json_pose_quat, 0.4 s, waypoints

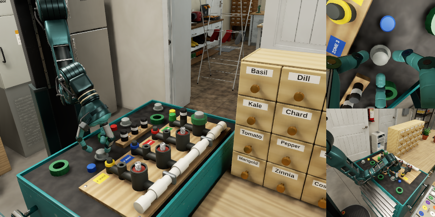R 515 -63 38, 0 -1 -100, -95 -30 0, 48, tips 0 -32 152, 28 16 153, -28 16 152. Base. Camera 1226 -330 504, -73 54 -42, 61 79 -4
{"arm": {"position": [0.515, -0.063, 0.038], "rotation": [0.001, 0.807, -0.590, 0.003], "gripper": 0.048, "thumb": [0.000, -0.032, 0.152], "index": [0.028, 0.016, 0.153], "middle": [-0.028, 0.016, 0.152]}, "base": [0.000, 0.000, 0.000]}

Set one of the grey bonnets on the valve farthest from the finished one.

{"arm": {"position": [0.516, -0.063, 0.017], "rotation": [0.001, 0.807, -0.591, 0.003], "gripper": 0.037, "thumb": [0.000, -0.026, 0.152], "index": [0.022, 0.012, 0.153], "middle": [-0.022, 0.013, 0.152]}}
